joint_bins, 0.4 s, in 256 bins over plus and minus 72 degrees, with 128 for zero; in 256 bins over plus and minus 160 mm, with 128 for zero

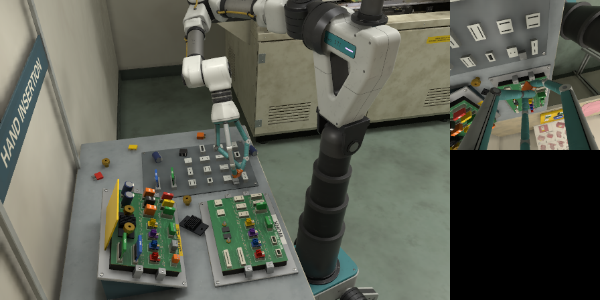R joints 78 70 -101 133 -98 48 117, 317 -81 90, 7 51 -86, -56 73 38, 27, tips 0 19 187, 17 11 201, -17 10 200. Torso joints 428. Base. Camera 758 748 892, -35 -71 -61, -89 45 -1

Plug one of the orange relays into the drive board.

121 127 132 129 121 117 172 17 128 128 128 128 128 128 128 128 128 128 128 128 128
